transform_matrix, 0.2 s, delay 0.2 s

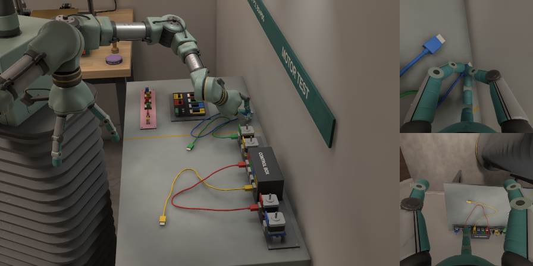R 381 -244 296, 0 0 -100, 0 100 0, 142, tips 0 -82 147, 71 41 147, -71 41 147. L 580 462 14, 42 64 -64, 35 53 77, 6, tips 0 5 145, 14 -4 145, -14 -4 145. Base. Camera 968 -1002 914, -30 78 -55, 93 36 -1
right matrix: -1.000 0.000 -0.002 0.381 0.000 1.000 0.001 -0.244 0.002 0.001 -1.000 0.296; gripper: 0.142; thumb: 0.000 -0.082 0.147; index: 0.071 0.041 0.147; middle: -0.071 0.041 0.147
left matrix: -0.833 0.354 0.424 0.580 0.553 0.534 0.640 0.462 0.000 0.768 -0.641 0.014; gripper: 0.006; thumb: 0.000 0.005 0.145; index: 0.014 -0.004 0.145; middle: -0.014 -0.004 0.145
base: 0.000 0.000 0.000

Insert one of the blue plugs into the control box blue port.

right matrix: -1.000 0.000 -0.002 0.381 0.000 1.000 0.001 -0.243 0.002 0.001 -1.000 0.296
left matrix: -0.819 0.368 0.440 0.552 0.574 0.527 0.627 0.433 -0.001 0.766 -0.643 0.048; gripper: 0.000; thumb: 0.000 -0.001 0.142; index: 0.000 -0.001 0.139; middle: 0.001 -0.001 0.139
